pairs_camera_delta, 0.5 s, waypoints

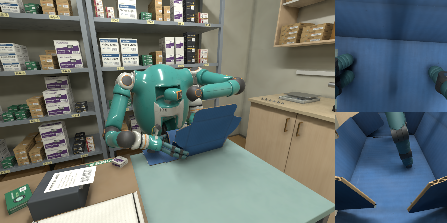R 43 153 728, 89 18 43, 38 26 -89, 126, tips 0 -95 132, 12 101 130, -12 91 135. L 160 148 747, 17 98 5, -92 17 -36, 92, tips 0 55 146, 12 -54 146, -12 -54 146. Base. Camera 392, -3 -95 -30

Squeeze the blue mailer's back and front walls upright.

R: position x=-4 y=-1 z=-3 rotation rx=+0.1 ry=-0.2 rz=+0.0 grip=-1 thumb thumb_x=+0 thumb_y=+6 thumb_z=+3 index index_x=+0 index_y=-7 index_z=+4 middle middle_x=+0 middle_y=-5 middle_z=+2 | L: position x=+1 y=+9 z=+3 rotation rx=+0.5 ry=-0.1 rz=-0.5 grip=+1 thumb thumb_x=+0 thumb_y=+1 thumb_z=+1 index index_x=+0 index_y=+0 index_z=+0 middle middle_x=+0 middle_y=+4 middle_z=+2 | base forward=+0 left=+0 turn_left=+0.0
